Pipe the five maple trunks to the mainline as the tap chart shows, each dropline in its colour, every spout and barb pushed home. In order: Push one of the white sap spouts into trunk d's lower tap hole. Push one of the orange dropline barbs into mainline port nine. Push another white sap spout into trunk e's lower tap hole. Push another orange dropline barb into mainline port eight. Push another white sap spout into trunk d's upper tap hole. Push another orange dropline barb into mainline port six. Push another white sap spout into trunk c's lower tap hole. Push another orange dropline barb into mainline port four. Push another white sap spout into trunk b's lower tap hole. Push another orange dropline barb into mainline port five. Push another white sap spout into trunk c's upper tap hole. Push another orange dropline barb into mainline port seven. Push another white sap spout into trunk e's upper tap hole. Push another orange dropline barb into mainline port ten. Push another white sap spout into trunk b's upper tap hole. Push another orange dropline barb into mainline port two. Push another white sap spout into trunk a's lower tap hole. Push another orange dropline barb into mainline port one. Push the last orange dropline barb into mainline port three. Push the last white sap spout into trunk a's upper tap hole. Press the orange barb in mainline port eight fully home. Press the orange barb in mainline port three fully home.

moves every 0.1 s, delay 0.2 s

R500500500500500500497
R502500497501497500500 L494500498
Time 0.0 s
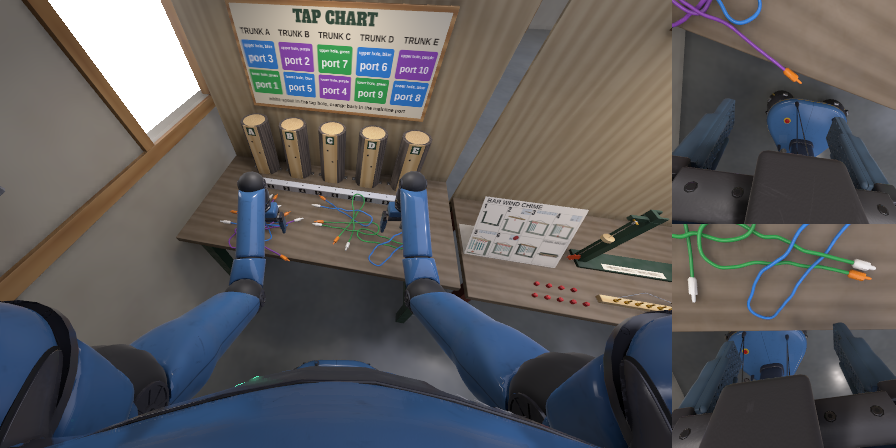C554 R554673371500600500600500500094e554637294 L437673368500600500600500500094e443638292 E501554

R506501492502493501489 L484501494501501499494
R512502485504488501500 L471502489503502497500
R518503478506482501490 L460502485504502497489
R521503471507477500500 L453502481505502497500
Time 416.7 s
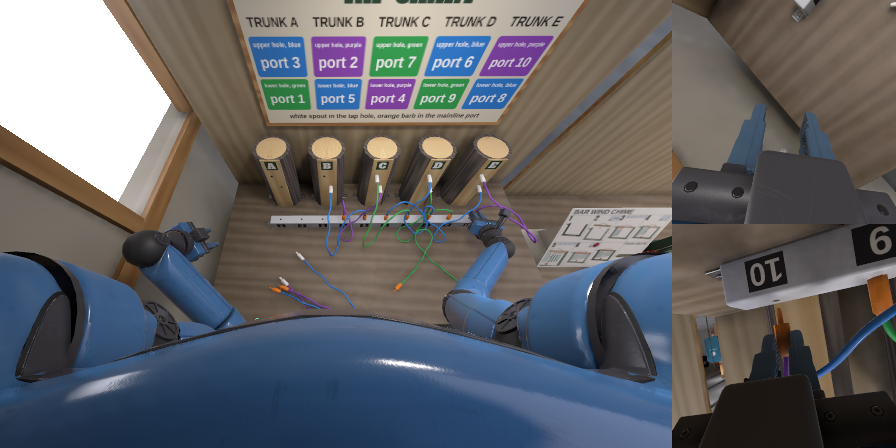C562 R641699370513549586401500514014e578644268 L404656317498587549554542427036e449650241 E500562

R500505499
R500503499
hold
hold
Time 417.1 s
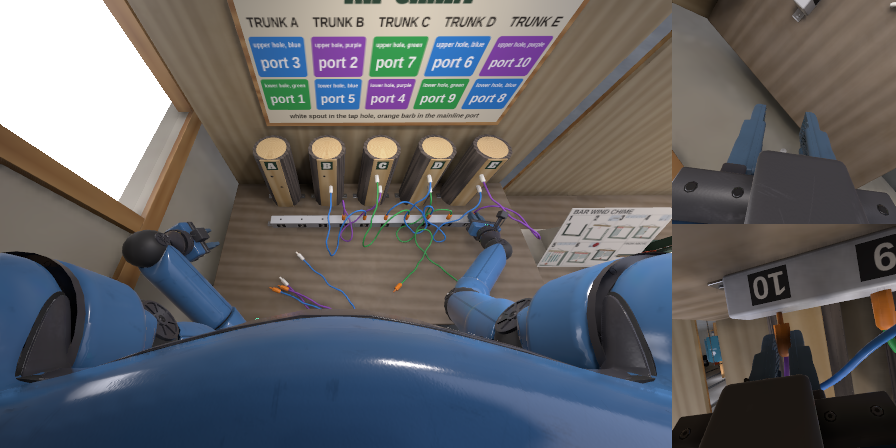C562 R641702370513548587401500514014e580644269 L404656318498587549554542427036e449650241 E500562

hold
hold
R500505499
R500508499
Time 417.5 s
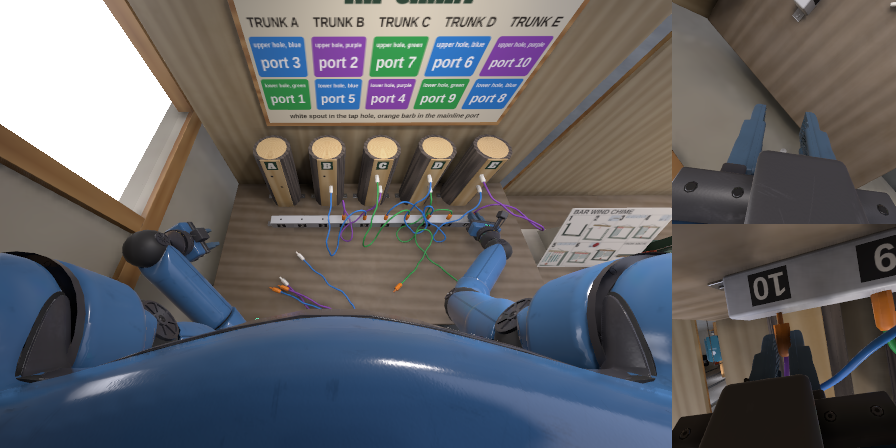C562 R641702370513548587401500514014e580644269 L404656317498587549554542427036e449650241 E500562

R500511500
R500511500
R500511500
R500513501
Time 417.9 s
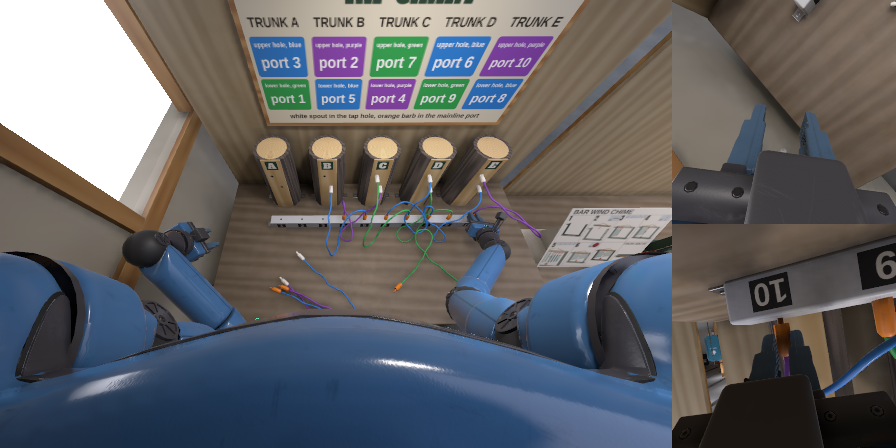C562 R642704370513548587401500514014e581643270 L404656318498587549554542427036e449650241 E500562

R500513501
R500514501
hold
R500509501
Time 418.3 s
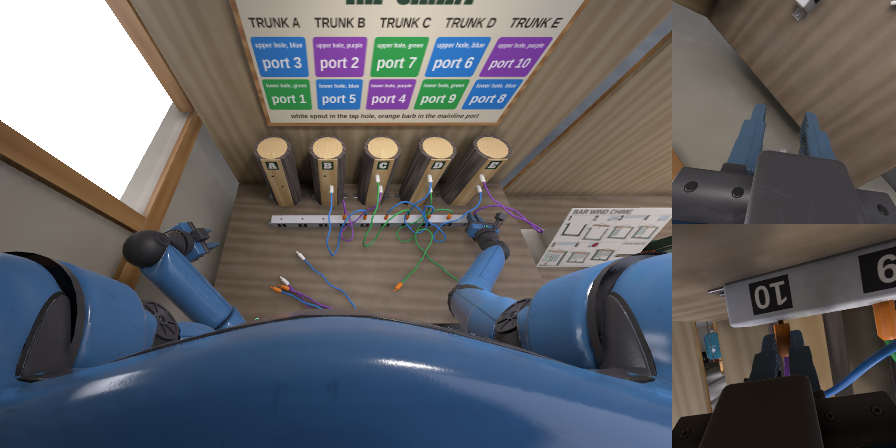C562 R642705371513547587401500514014e583643272 L404656318498587549554542427036e450650242 E500562

R500507500
R500504500
R500501499
R500499499
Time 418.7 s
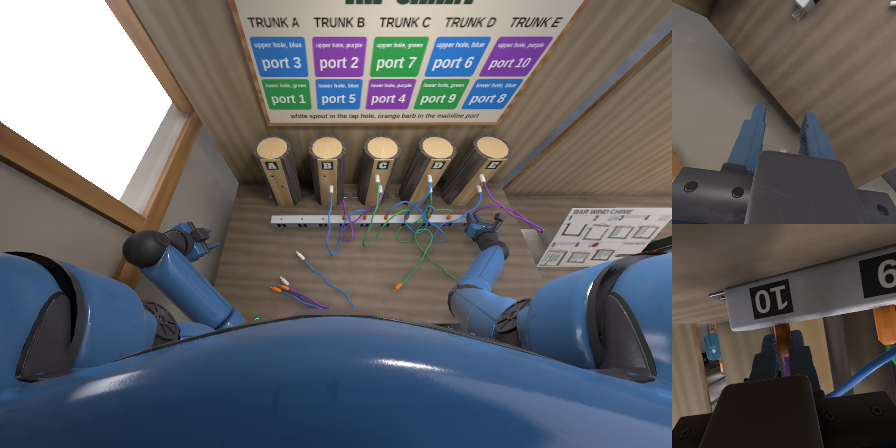C562 R642705371513547587401500514014e582643271 L404656318498587549554542427036e450650241 E500562

R500498499
hold
hold
R500498499500500500516
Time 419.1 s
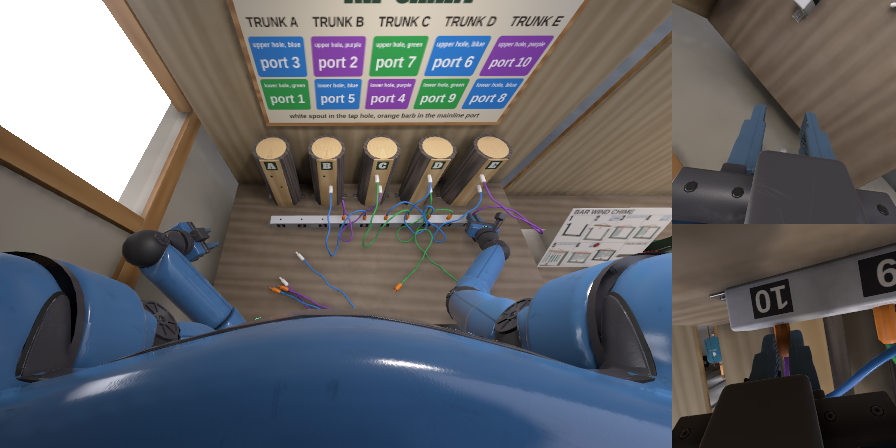C562 R641705370513549586401500514014e580643269 L404656317498587549554542427036e449650240 E500562

hold
hold
hold
hold
hold
